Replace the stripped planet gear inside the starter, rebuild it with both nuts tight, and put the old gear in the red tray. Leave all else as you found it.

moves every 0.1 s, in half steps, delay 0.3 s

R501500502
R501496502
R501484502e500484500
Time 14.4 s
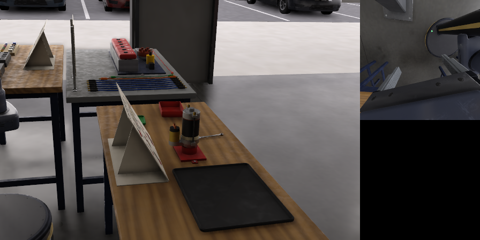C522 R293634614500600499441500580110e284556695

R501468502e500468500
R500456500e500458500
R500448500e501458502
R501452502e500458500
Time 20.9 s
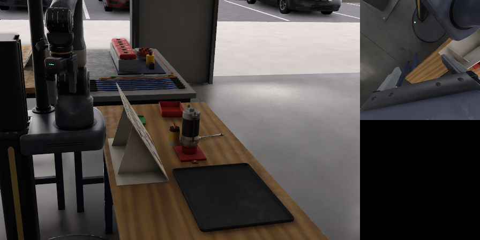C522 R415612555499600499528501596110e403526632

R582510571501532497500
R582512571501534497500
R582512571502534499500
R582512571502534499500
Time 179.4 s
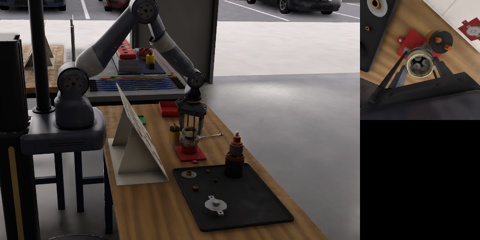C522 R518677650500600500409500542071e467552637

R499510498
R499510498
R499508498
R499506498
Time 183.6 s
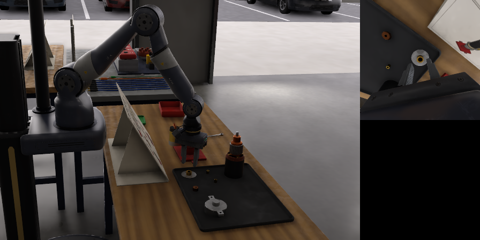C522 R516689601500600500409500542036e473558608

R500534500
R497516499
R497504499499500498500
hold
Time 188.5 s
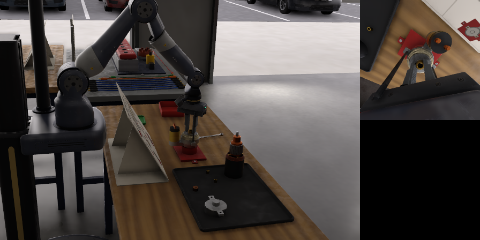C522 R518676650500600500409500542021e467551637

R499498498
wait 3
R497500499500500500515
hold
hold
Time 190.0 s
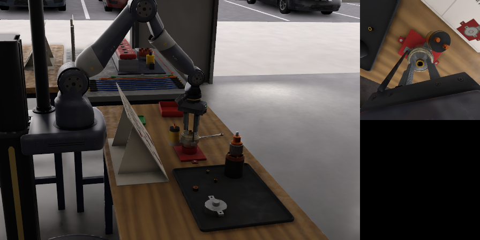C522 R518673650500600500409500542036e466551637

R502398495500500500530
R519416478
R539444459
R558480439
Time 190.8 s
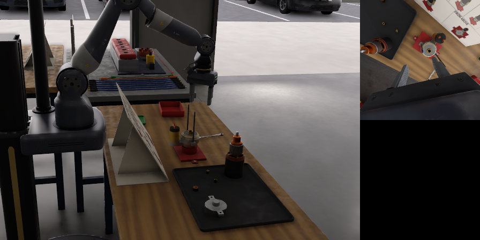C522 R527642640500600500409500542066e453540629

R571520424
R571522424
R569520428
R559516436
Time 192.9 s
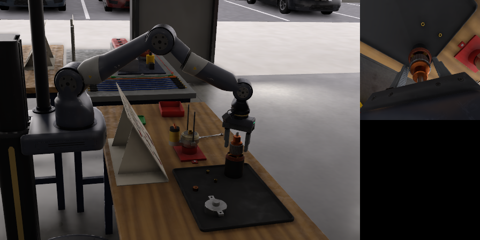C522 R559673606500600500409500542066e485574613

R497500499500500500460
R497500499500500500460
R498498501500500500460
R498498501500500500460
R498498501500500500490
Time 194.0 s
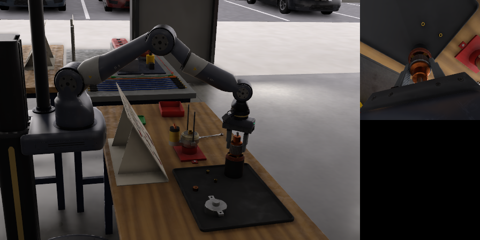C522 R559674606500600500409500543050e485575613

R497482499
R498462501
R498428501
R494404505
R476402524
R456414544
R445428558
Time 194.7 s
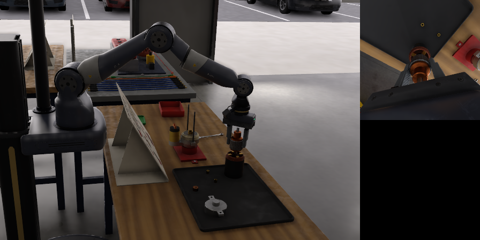C522 R559667606500600500409500542049e483571613

R439434560
R436436563
R436438563
R437442565
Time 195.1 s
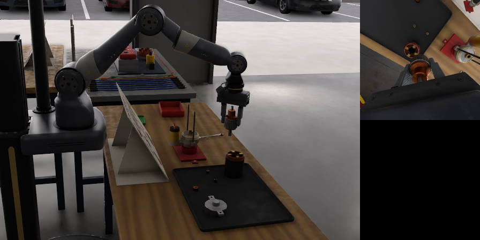C522 R552649614500600500409501542049e474557618

R435448566
R432458568
R429468571
R428480574
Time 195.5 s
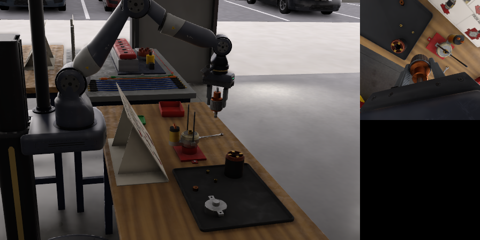C522 R538637628501600500409501542049e460544624

R433498567
R455540542
R482580514
R496600502
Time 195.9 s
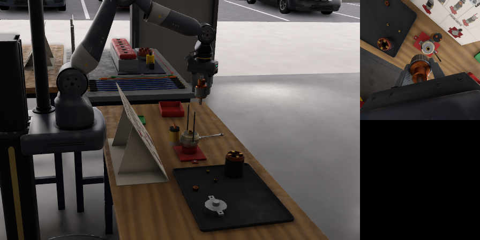C522 R523631644500600500409501543049e448536629

R497598499
R497584499
R499566498
R499534498
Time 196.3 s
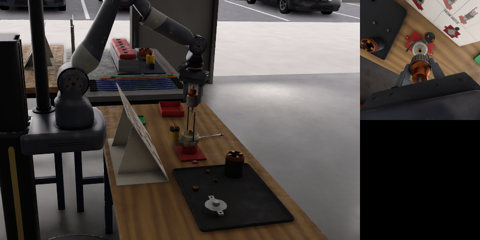C522 R518646650500600500409500542049e451539633

hold
R497494497
hold
hold
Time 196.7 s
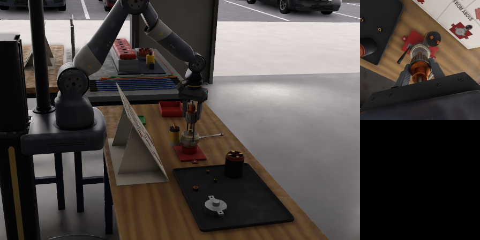C522 R518661650500600500409500542049e458544635

hold
R497498499
R499502498500502500500
R499504498
R499504498
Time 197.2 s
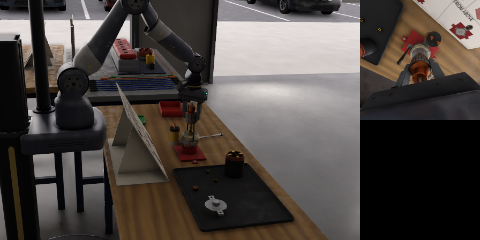C522 R518661650500600500409500542049e458544635

R497504499
R497504499
R497506499
R497506499
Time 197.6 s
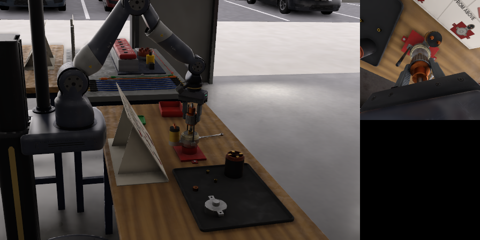C522 R518663650500600500410500543049e460545635

R497504499
R499504498
R499506498
R497506499
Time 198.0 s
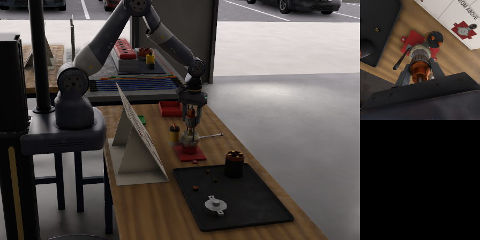C522 R518666650500600500410500543049e461546635

R497504499
R500504500
R500506500
R500506500
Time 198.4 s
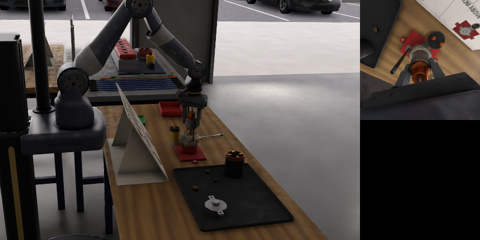C522 R518668650500600500410500543049e462547636

R499502498
hold
hold
R499494498500500500500
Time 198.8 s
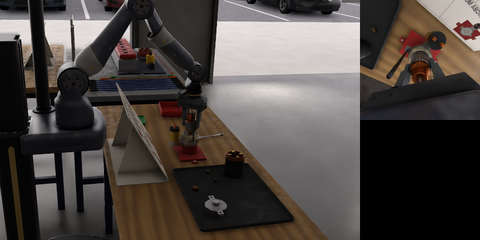C522 R518670650500600500410500543049e463548636

hold
hold
hold
R497498499500500500517
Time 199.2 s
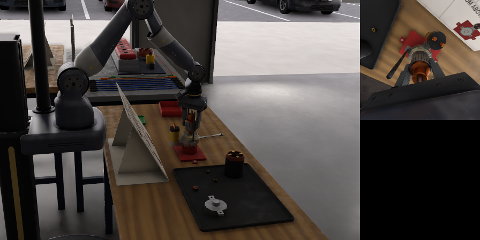C522 R518670650500600500410500543049e463548636

hold
R497500499
hold
hold
hold
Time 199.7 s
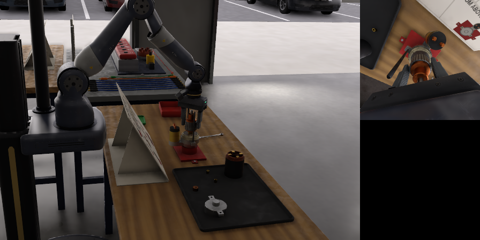C522 R518670650499600500410500543062e463548636

hold
R499470498502500499500
R500438500
R497412499
R501400497
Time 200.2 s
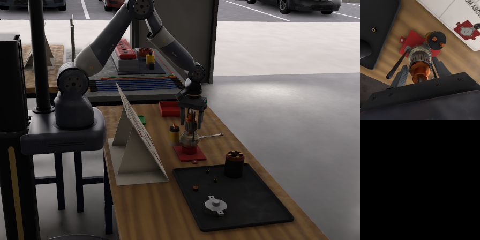C522 R518670650499600500410500543066e464549636

R510398487
R522414475500500500522
R544458452
R564498432
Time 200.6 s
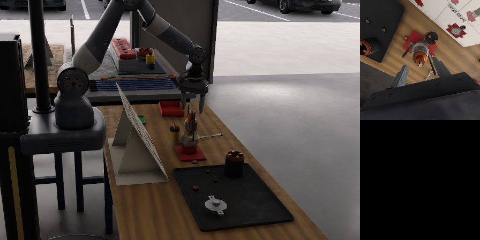C522 R518650650500600500410500543066e454541633

R572522422
R572528422
R568542426
R562556433
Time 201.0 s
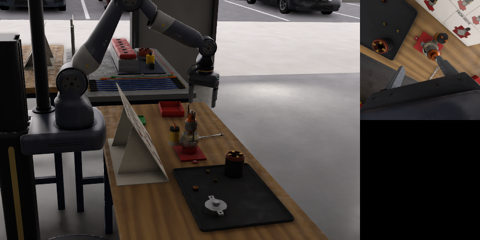C522 R529643638500600500410500543088e455541629

R557564437
R556568440
R556572440
R553568441
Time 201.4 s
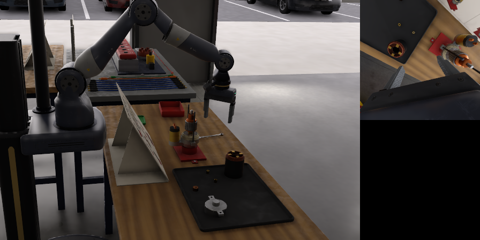C522 R543653623499600500410499543088e469551622

R547560448
R537548460
R520528476
hold
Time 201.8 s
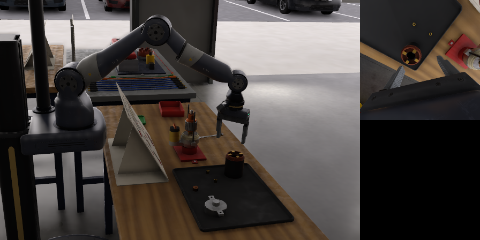C522 R556669610499600500410499543088e481567616

hold
hold
hold
hold
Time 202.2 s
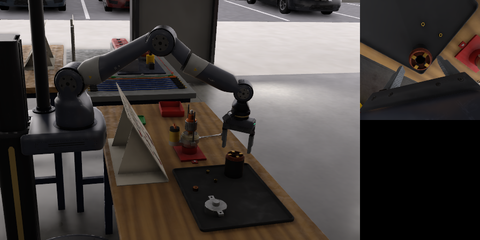C522 R560674605500600500410500543088e486575613

R498518501500498500500
R498540501
R498554501
R498556501
R498544501
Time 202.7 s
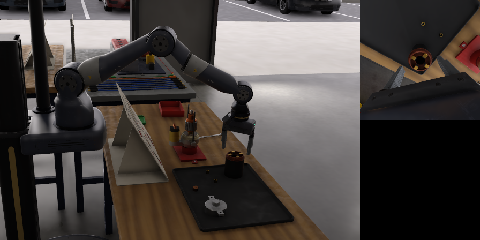C522 R560675605500600500410500543088e486576613

R498526501
R497510499
R497502499
hold
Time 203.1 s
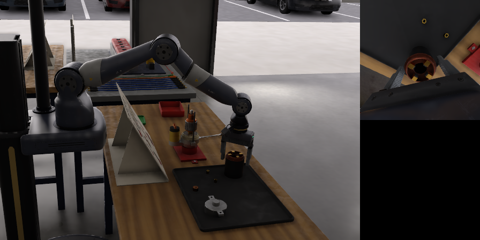C522 R560687606500600500409500542088e489583613

R498498501499500498460
R498498501499500498460
R498498501500500500460
R499498498500500500460
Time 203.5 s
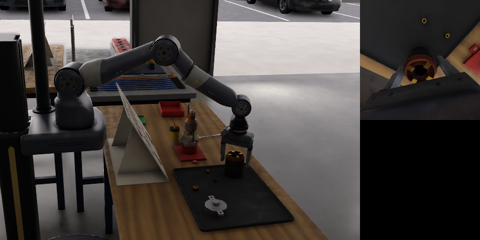C522 R559688606500600500409500542088e489583613

R499498498500500500490
R499498498500500500490
R499498498500500500490
hold
hold
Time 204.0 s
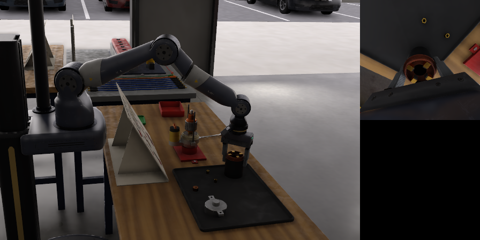C522 R559688606500600500409500542072e489583613

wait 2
R500484500
R498464501
R491436509
R480414518
R472404530
R462408539
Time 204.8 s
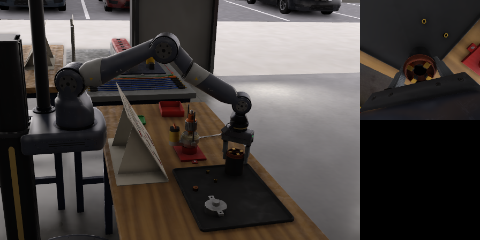C522 R559684606500600500409500542072e488581613

R458410543
R458412543
R458410543
R458412543
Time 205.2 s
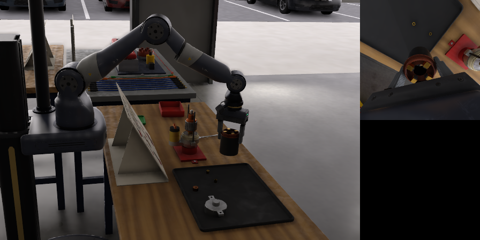C522 R553665613500600500409500542072e480566616

R460412542
R456414544
R450426551
R443440558
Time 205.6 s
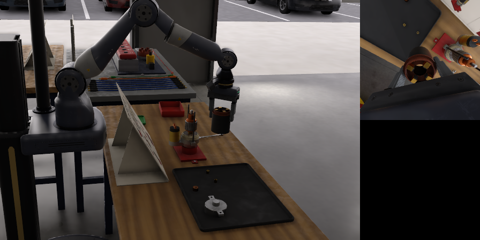C522 R544647622500600500409500542072e469552621

R435456566
R431470570
R431482570
R435496566
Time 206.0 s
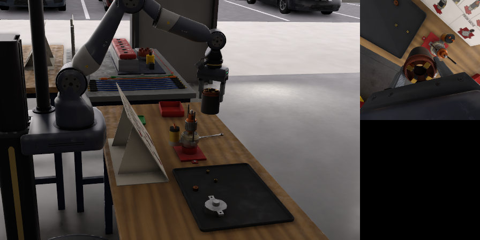C522 R533633634500600500410501543072e457542626

R457536541
R480574518
R495582502
R497564499
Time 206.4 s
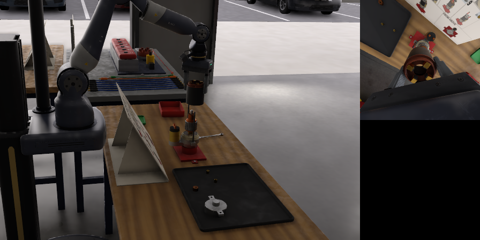C522 R519632649501600500409501542072e446536631

R497532497
R499506498
hold
hold
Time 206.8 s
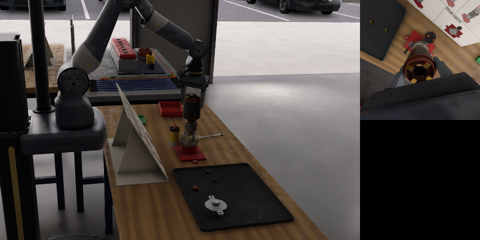C522 R518649650500600500409500542072e451539633

hold
R497498497
R497504497
R498506496
R499506498
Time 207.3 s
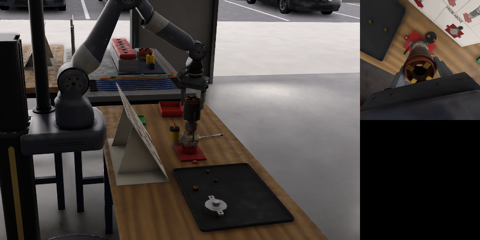C522 R518649650500600500409500542072e452540633

R497506499
R497506499
R497506499
R497506499
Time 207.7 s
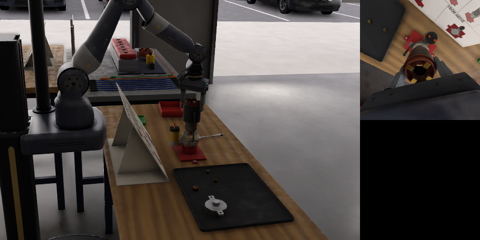C522 R518651650500600500409500542072e453540633

R497506499
R499506498
R499506498
R497504499
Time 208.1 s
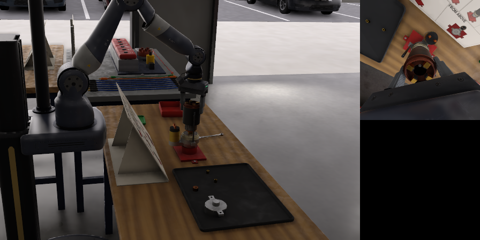C522 R518654650500600500409500542072e454541634

R497504499
R497506499
R499506498
R499506498
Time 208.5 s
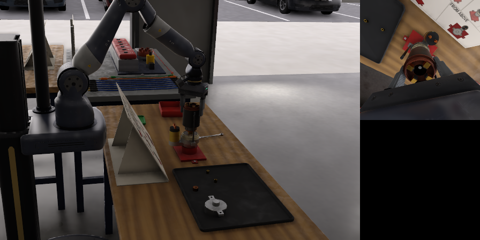C522 R518656650500600500409500542072e456542634

R499506498
R497506499
R497504499
R497504499
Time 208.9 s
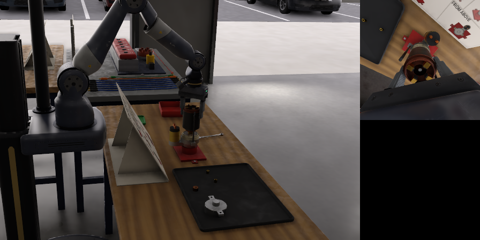C522 R518659650500600500409500542072e457543634

R497506497
R497506497
R497506499
R499506498
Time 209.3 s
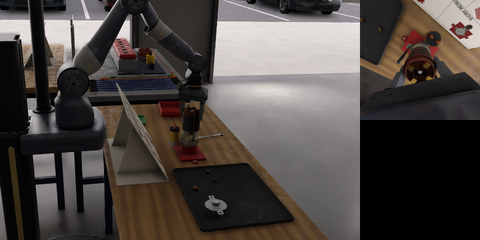C522 R518661650500600500409500542072e458544635

R499506498
R497506499
R497504499
R497506499
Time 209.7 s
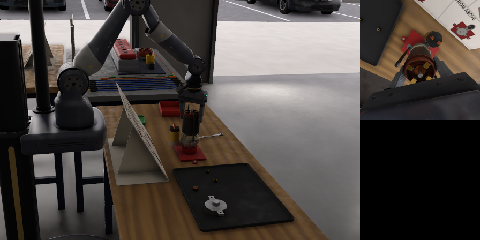C522 R518664650500600500409500542072e460545635

R499506498
R497504499
R497500499
R497500499
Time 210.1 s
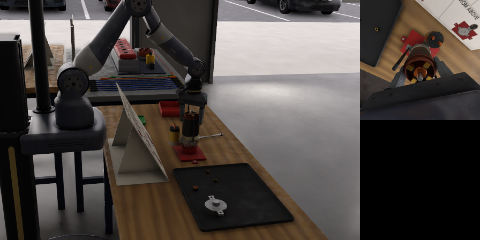C522 R518666650500600500409500542072e461546635

hold
hold
R499494498500500500500
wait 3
R497498499500500500517
hold
hold
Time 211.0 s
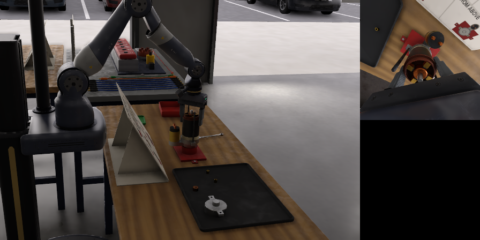C522 R518667650500600500409500542072e461547636

R499500498
hold
hold
hold
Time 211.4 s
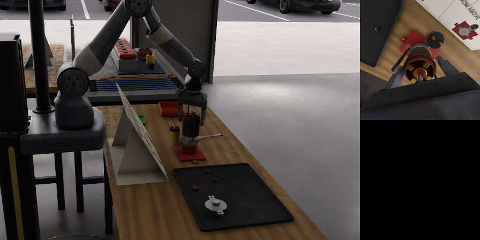C522 R518667650500600500409500542089e461546636

R497470499
R497440499
R498414501
R500404496
R504412474
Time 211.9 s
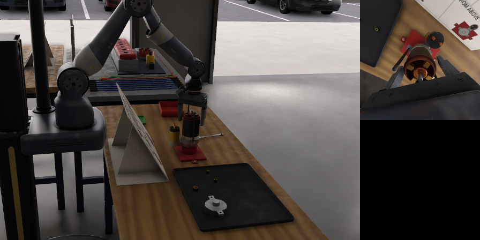C522 R518664650500600500409500542089e460545635

R507436447
R512472420
R516506403
R519522395
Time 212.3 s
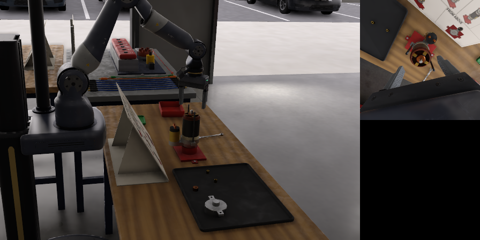C522 R518646648501600500409501542089e450538632

R517524396
R516530399500500500500
R515538401
R516544403
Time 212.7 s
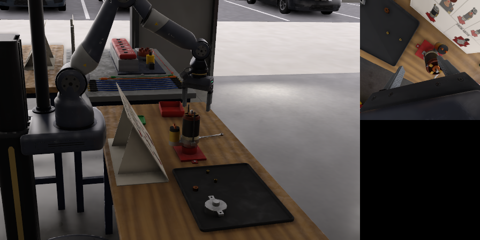C522 R521644628500600500409500542089e451538624

R517546405
R516550403
R515548406
R515548406
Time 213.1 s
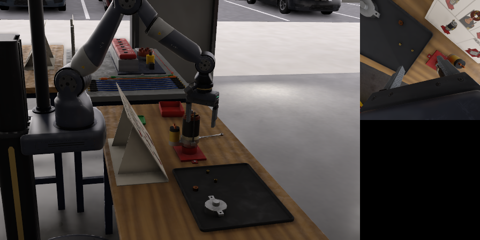C522 R525652607500600500409500542089e458543614

R515548406
R515548406
R516546408
R516548408
